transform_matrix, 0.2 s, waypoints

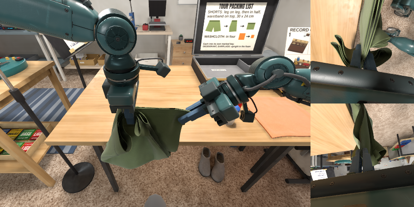R 382 -76 931, 5 75 -66, -100 1 -7, 5. L 379 65 935, 7 0 -100, -100 0 -7, 8. Base. Head 0 38. Camera 116 0 1188, 79 0 -62, 0 -100 0
right matrix: 0.043 -0.998 0.051 0.382 -0.663 0.009 0.748 -0.076 -0.747 -0.066 -0.661 0.931; gripper: 0.005
left matrix: -0.001 -0.998 0.070 0.379 -1.000 0.001 -0.003 0.065 0.003 -0.070 -0.998 0.935; gripper: 0.008
base: 0.000 0.000 0.000
head: 0.000 0.663

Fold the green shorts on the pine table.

right matrix: 0.024 -0.999 0.033 0.400 -0.663 0.009 0.748 -0.077 -0.748 -0.040 -0.662 0.931; gripper: 0.006
left matrix: -0.001 -0.999 0.035 0.397 -1.000 0.001 -0.003 0.064 0.003 -0.035 -0.999 0.934; gripper: 0.004
head: 0.002 0.662
